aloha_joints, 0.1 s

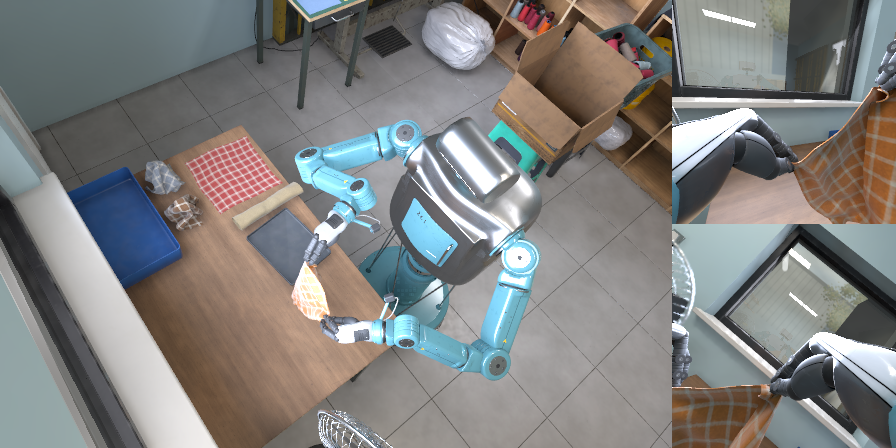R joints 73 31 -49 131 13 -90 57, 555 -94 365, 64 13 -75, 75 9 66, 0, tips 17 40 125, 21 48 125, 7 48 126. L joints 55 34 -45 108 42 -43 66, 588 37 243, 17 -78 -61, -96 2 -29, 0, tips 10 -40 124, 21 -43 123, 9 -51 127. Torso joints 256. Base. Camera 948 261 1505, -39 -31 -87, -78 61 13
[0.957, 0.594, -0.780, 1.889, 0.739, -0.745, 1.151, 0.00, 0.010, -0.040, 0.124, 0.021, -0.043, 0.123, 0.009, -0.051, 0.127, 1.270, 0.536, -0.859, 2.286, 0.218, -1.570, 1.001, 0.00, 0.017, 0.040, 0.125, 0.021, 0.048, 0.125, 0.007, 0.048, 0.126, 0.256, 0.000, 0.000, 0.000]

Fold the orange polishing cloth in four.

[1.005, 0.604, -0.787, 1.972, 0.639, -0.923, 1.193, 0.00, 0.019, -0.067, 0.112, 0.018, -0.030, 0.117, 0.005, -0.037, 0.120, 1.258, 0.537, -0.845, 2.268, 0.258, -1.593, 1.006, 0.00, 0.018, 0.069, 0.112, 0.019, 0.031, 0.117, 0.005, 0.037, 0.120, 0.256, 0.000, 0.000, 0.000]
